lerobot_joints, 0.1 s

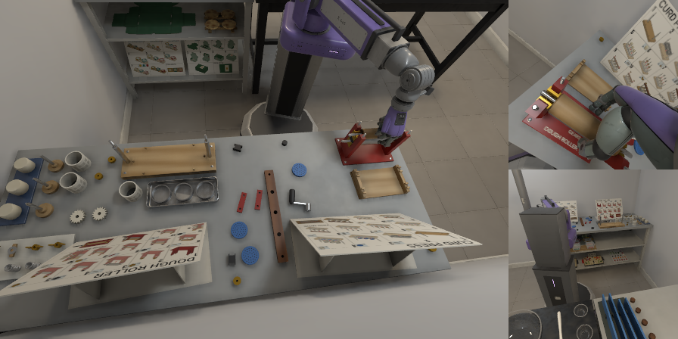R joints -32 93 46 -6 -77 18, 526 303 999, -33 -10 -94, 91 23 -34, 54, tips 15 13 122, 24 82 123, 6 82 123, -9 31 78, -18 32 70. Torso joints 696. Base. Camera 1108 -139 1705, -44 0 -90, -15 99 7
{"j1.pos": -32.4, "j2.pos": 93.3, "j3.pos": 46.2, "j4.pos": -6.1, "j5.pos": -77.5, "j6.pos": 18.1, "grip.pos": 58, "thumb_x.pos": 15.2, "thumb_y.pos": 13.0, "thumb_z.pos": 122.1, "index_x.pos": 24.3, "index_y.pos": 82.4, "index_z.pos": 123.4, "middle_x.pos": 6.2, "middle_y.pos": 82.0, "middle_z.pos": 122.7, "ring_x.pos": -8.7, "ring_y.pos": 31.2, "ring_z.pos": 78.5, "little_x.pos": -17.9, "little_y.pos": 32.2, "little_z.pos": 70.1, "t1.pos": 696.2, "forward.pos": 0.0, "left.pos": 0.0, "turn_left.pos": 0.0}

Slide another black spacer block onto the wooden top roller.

{"j1.pos": -32.2, "j2.pos": 95.5, "j3.pos": 54.9, "j4.pos": -6.0, "j5.pos": -79.6, "j6.pos": 17.7, "grip.pos": 58, "thumb_x.pos": 15.2, "thumb_y.pos": 12.7, "thumb_z.pos": 122.1, "index_x.pos": 24.3, "index_y.pos": 82.0, "index_z.pos": 123.4, "middle_x.pos": 6.2, "middle_y.pos": 82.1, "middle_z.pos": 122.6, "ring_x.pos": -8.6, "ring_y.pos": 31.2, "ring_z.pos": 76.9, "little_x.pos": -17.4, "little_y.pos": 32.2, "little_z.pos": 70.4, "t1.pos": 696.2, "forward.pos": -0.1, "left.pos": 0.2, "turn_left.pos": 0.0}
